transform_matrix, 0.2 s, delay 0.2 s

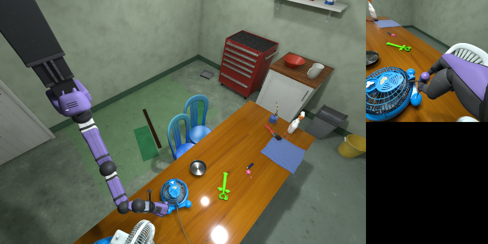R 640 102 991, -19 39 -90, 91 42 -1, 1, tips 19 31 121, 16 63 122, 7 32 70, -8 28 65, -17 31 56. Base. Camera 967 -40 2238, -48 44 -76, 68 73 0
matrix: -0.378 0.906 -0.189 0.640 0.816 0.423 0.394 0.102 0.437 -0.006 -0.899 0.991; gripper: 0.001; thumb: 0.019 0.031 0.121; index: 0.016 0.063 0.122; middle: 0.007 0.032 0.070; ring: -0.008 0.028 0.065; little: -0.017 0.031 0.056
base: 0.000 0.000 0.000

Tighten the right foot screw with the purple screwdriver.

matrix: -0.379 0.906 -0.189 0.640 0.816 0.423 0.393 0.102 0.436 -0.005 -0.900 0.988; gripper: 0.000; thumb: 0.021 0.069 0.100; index: 0.024 0.024 0.103; ring: -0.008 0.029 0.063; little: -0.016 0.031 0.057
